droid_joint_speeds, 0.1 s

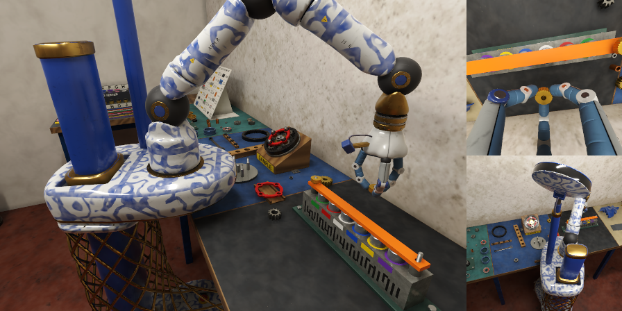R joints 11 39 -10 88 8 54 -95, 553 -157 164, 0 1 -100, 32 95 1, 23, tips 0 -20 145, 17 9 145, -17 9 145. Torso joints 578. Base. Camera 225 -709 509, 0 91 -41, 100 -2 -4

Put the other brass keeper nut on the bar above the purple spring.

[0.78, 0.22, 0.42, -0.67, -0.29, 0.41, -1.95, 0.94, 0.000, 0.000, 0.000, 0.000, 0.000, 0.000, 0.000, 0.000, 0.000, 0.001, 0.000, 0.000, 0.00]
